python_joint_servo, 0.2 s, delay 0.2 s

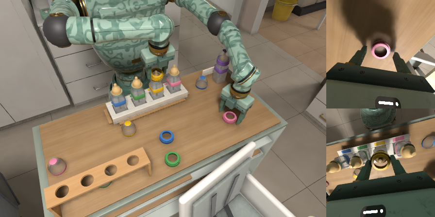R joints 117 16 -98 93 -100 107 -139, 452 -29 171, -18 0 -98, 1 100 0, 54. L joints 94 12 -85 36 115 -103 -19, 675 186 40, 0 -1 -100, 97 25 0, 75. Torso joints 253. Base. Camera 1050 -308 725, -58 30 -76, 46 89 0
right.servo_j([2.039, 0.285, -1.703, 1.631, -1.743, 1.876, -2.420])
right.gripper.move(0.054)
left.servo_j([1.636, 0.210, -1.477, 0.632, 2.013, -1.806, -0.332])
left.gripper.move(0.075)
torso.move(0.253)
base.move(0.000, 0.000, 0.000)

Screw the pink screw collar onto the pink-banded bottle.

right.servo_j([2.006, 0.291, -1.710, 1.655, -1.756, 1.844, -2.391])
right.gripper.move(0.050)
left.servo_j([1.612, 0.202, -1.476, 0.613, 1.988, -1.774, -0.356])
